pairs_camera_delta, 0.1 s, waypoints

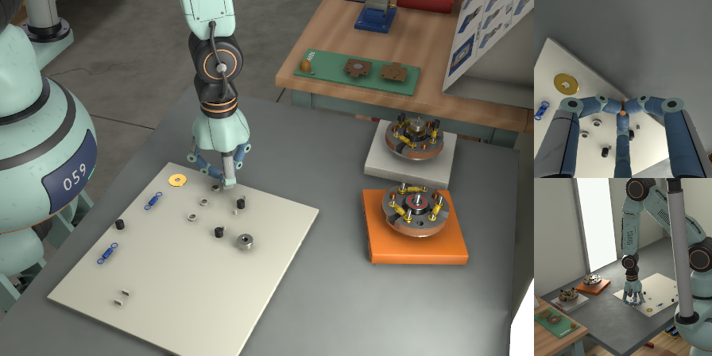R -77 0 1044, 0 75 67, 97 15 -17, 6, tips 0 -11 132, 9 5 132, -10 5 132. Base. Camera 717, 0 -74 -67

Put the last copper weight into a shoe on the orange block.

position x=+0 y=-22 z=-19 grip=-6 thumb thumb_x=+0 thumb_y=+1 thumb_z=-1 index index_x=-3 index_y=-1 index_z=-2 middle middle_x=+4 middle_y=-2 middle_z=-2 | base forward=+0 left=+0 turn_left=+0.0
